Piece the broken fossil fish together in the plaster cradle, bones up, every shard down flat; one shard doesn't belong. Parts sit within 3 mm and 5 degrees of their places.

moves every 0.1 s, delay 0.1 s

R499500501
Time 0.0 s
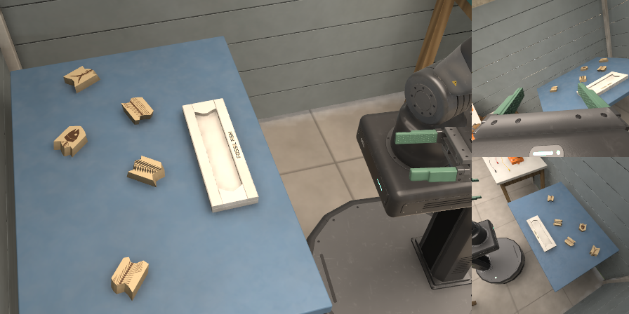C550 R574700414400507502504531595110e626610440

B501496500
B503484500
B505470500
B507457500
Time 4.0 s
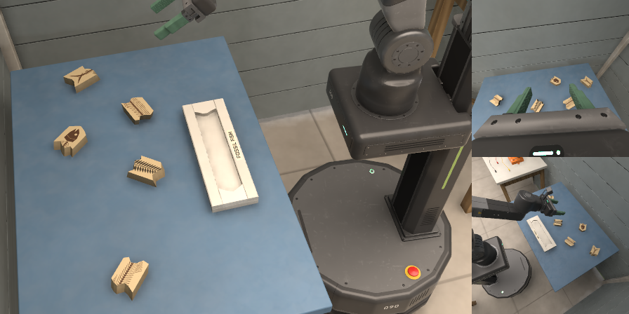C550 R456692497421560485480498598076e576606510

R467524528499491500500
R469525529499492500500
R471527529499492501500
R472528528499491501500
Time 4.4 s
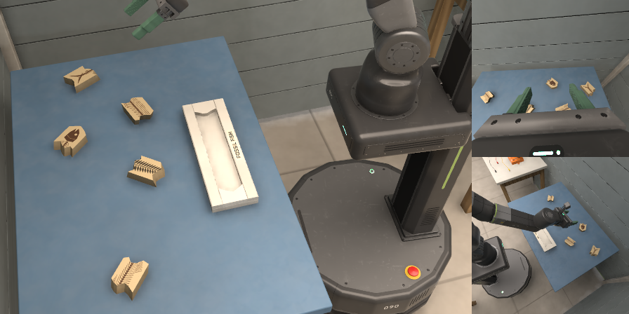C550 R441703510424559473467500594076e555612515

R473530528499491501500
R474531528498492502500
R475531528498492502500
R476532527499492502500
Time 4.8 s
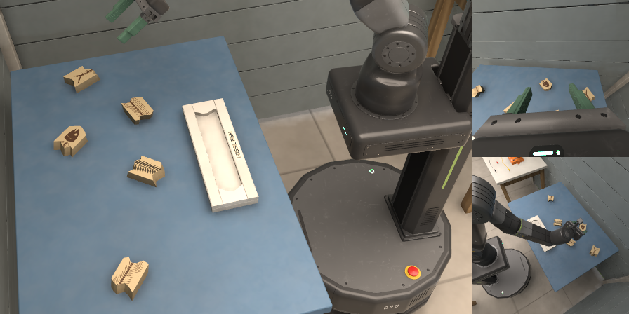C550 R429717522427557462454502589076e536623526

R477534527500492501500
R477534526500492501500
R477534525499492501500
R477535525499492501500
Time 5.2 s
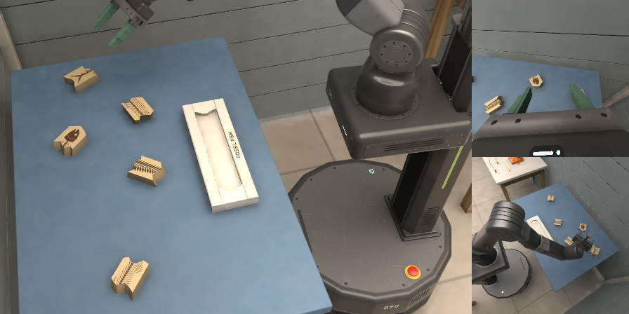C550 R418733534432556452443502582076e520639539

R478535525500492501500
R478535525500492501500
R478535525500493501500
R479536524500493501500
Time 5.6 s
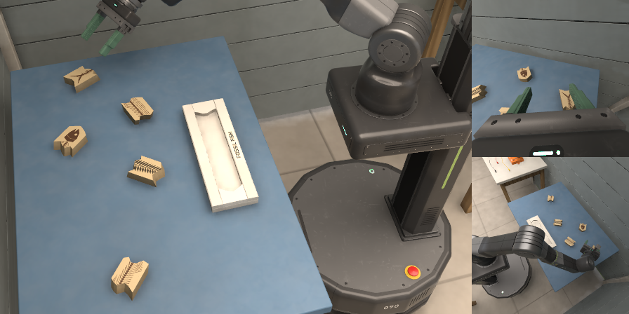C550 R408749546438555444434501575076e509659551

R482535522500493501500
R486532518500494501500
R489526512500496501500
R493517505501498501500
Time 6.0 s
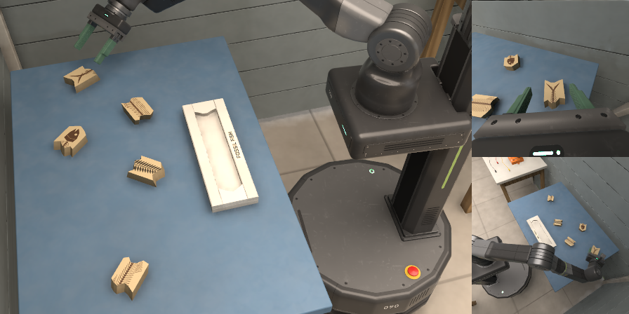C550 R401764554443554438427501568076e503681559

R496510500
R498504499
R500500500500500500500
hold
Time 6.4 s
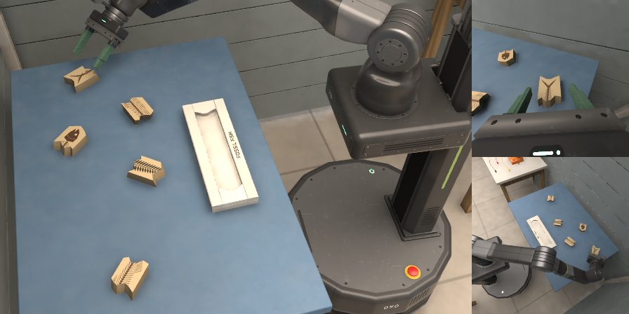C550 R399767554444555438426500567076e502684560

R501499499
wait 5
R502498499
R502497499
hold
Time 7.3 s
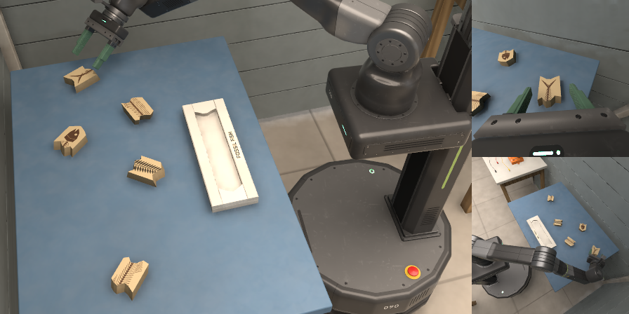C550 R400767554444555438426500567076e502684560

hold
R501499499
hold
R499500497
R497502495500501500500
R495507491500503500500
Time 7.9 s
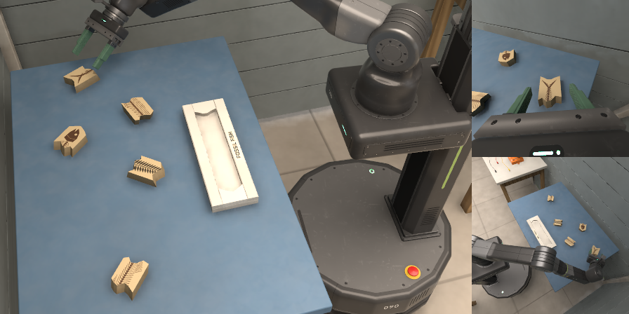C550 R399767553443555438426500568076e501684559

R493510488500504500500
R492513488500503501500
R494514490500502501483
R497511494
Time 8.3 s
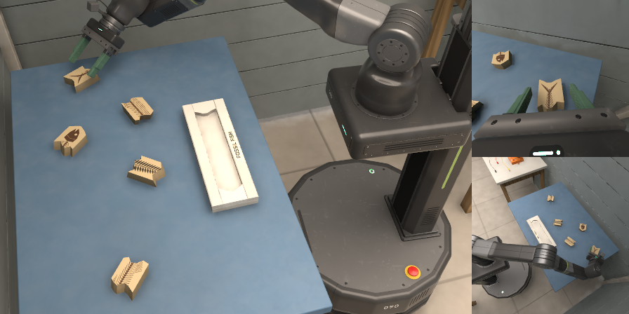C550 R396772549440554441429500571076e499688556

R498506497501501500500
R500503498
R501500498500500500500
hold
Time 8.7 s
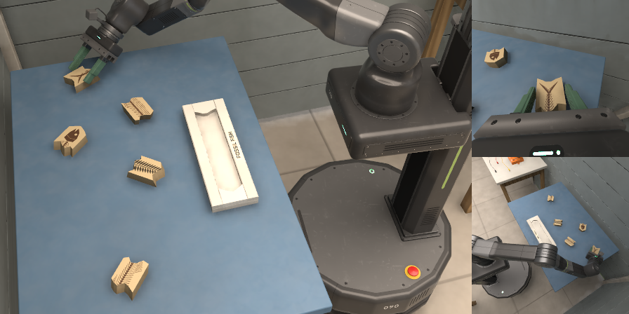C550 R395775548440555442430500572059e498689555

R501499500500500500460
R501499500500500500460
R501499500500500500490
R501499499500500500490
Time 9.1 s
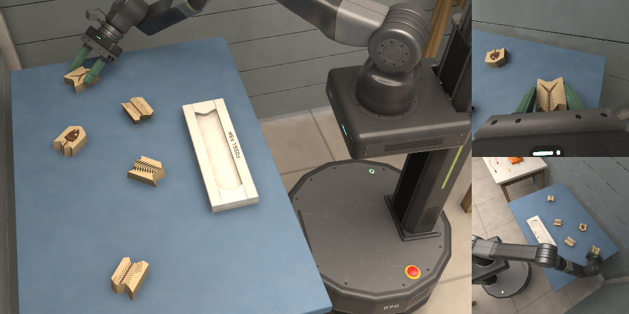C550 R395775548440554441430500572056e498690555

R501499499500500500490
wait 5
R501494500
R501488499500501500500
R500478497501504500500
R499472495501508499500
R499468493501513497500
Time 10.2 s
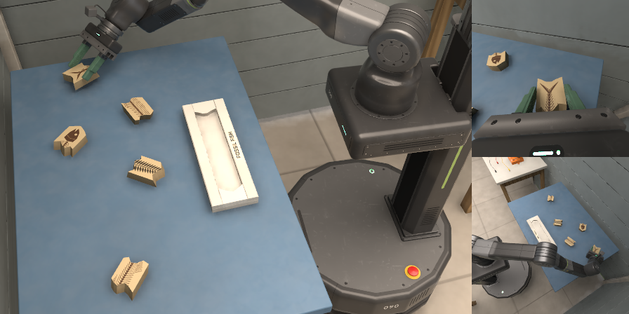C550 R394769547438555444433500575056e499681553

R500469491501516496500
R501470490502517496500
R502472490502517495500
R503474489502518495500
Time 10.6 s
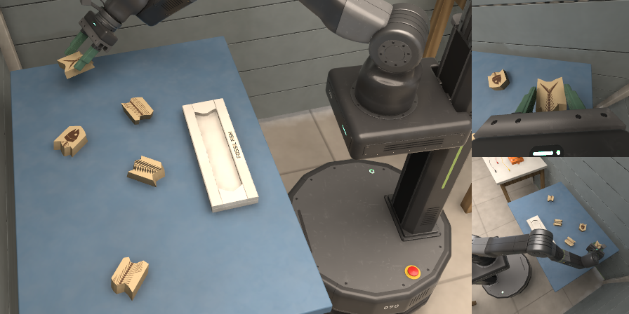C550 R394756543430560462453502588056e503663543

R504477489502518496500
R507480489502518496500
R508482488502518495500
R511485487502518496500
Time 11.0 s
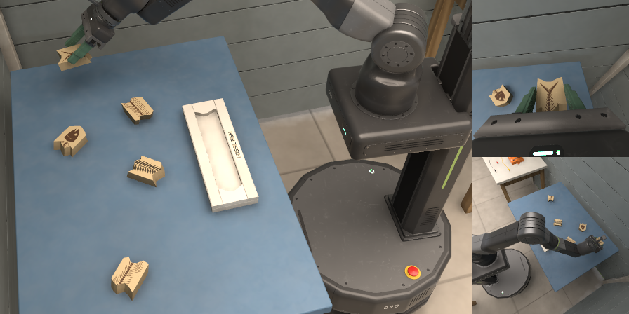C550 R396747539427566483480502598056e508650532

R514487487502518497500
R517489487502518498500
R519491487502518499500
R523495486502518500500
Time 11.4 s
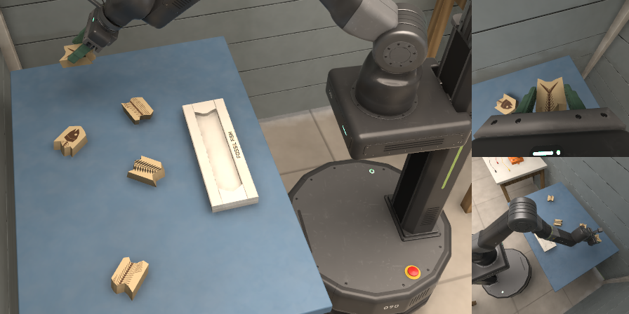C550 R402742533428569506507499600056e513641522

R527498486502518501500
R531501486502518503500
R533503486502518504500
R536505486502518503500
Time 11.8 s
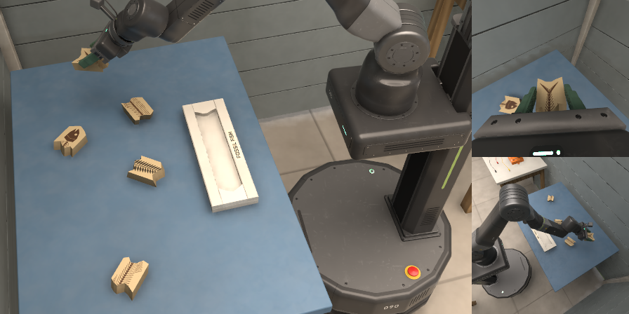C550 R414742527431566528535497594056e517636513

R539507486502518503500
R542509486502518504500
R544510487502518504500
R547511487502518503500
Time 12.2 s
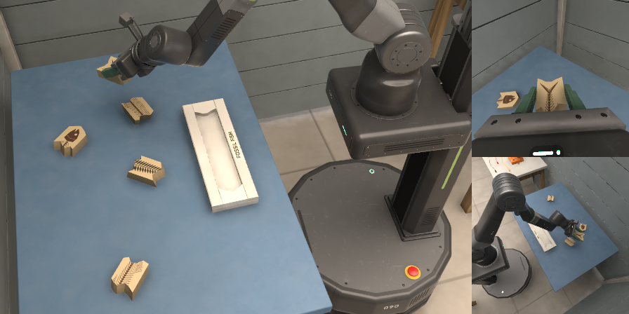C550 R431745521437561548559498581056e519635501

R549512487501519502500
R550514487501519502500
R551515487502519502500
R552516487502519501500
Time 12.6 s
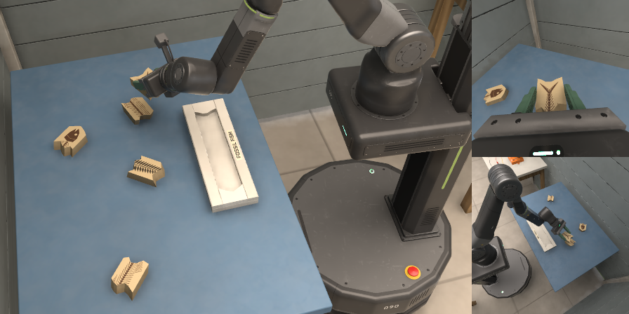C550 R452750515450557565579499562056e521636487

R552517487501519501500
R551517487501518501500
R548518488501517500500
R538518490500515500500
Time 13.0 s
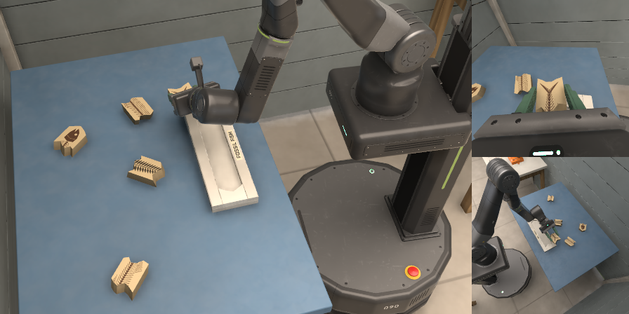C550 R474757509468555577592500538056e523641472

R528518493500511499500
R516516496500506499500
R507512498
R502508500
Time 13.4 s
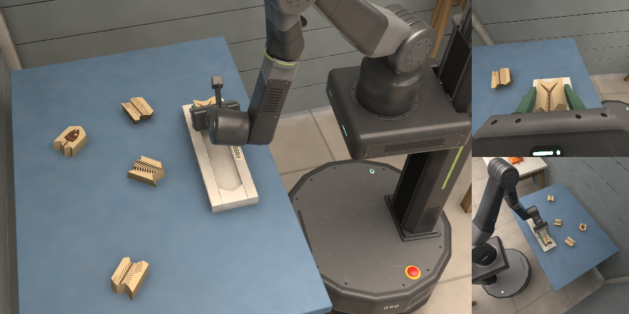C550 R484764506478554581597500526056e521646466

R501506501
R501504501
hold
hold
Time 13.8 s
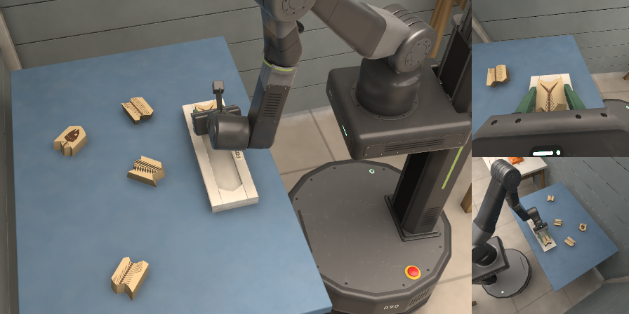C550 R484767507479554581597500526056e520648465

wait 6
R500499501
hold
hold
hold
R500500501
R500502501500501501500
R500504501
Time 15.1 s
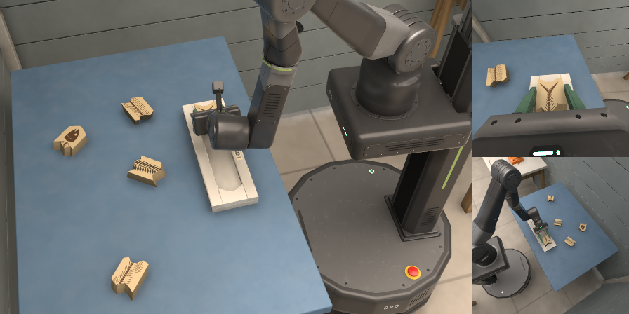C550 R484767507479554581597500525056e520648465

R501504500
R501504501
R501504501
R500504502
